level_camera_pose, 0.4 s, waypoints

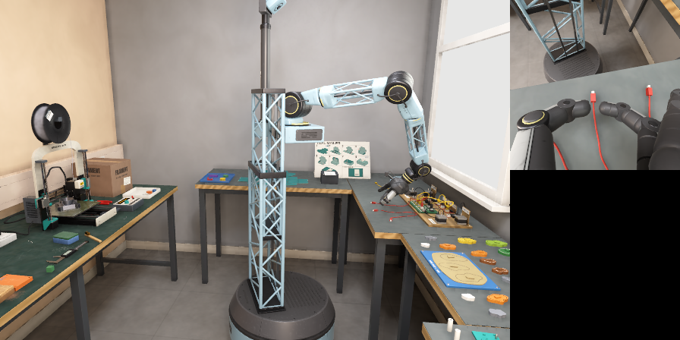R 687 578 1823, -57 77 28, 40 -4 92, 12, tips 0 -19 158, 30 125 157, 0 17 160, -30 124 157. Base. Camera 635, 0 21 98, 100 0 0
R672644706443577528540496592012t500500500i500500500m500500500r500500500 B500500500

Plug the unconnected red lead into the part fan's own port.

R672649706440571537541488590012r500500499
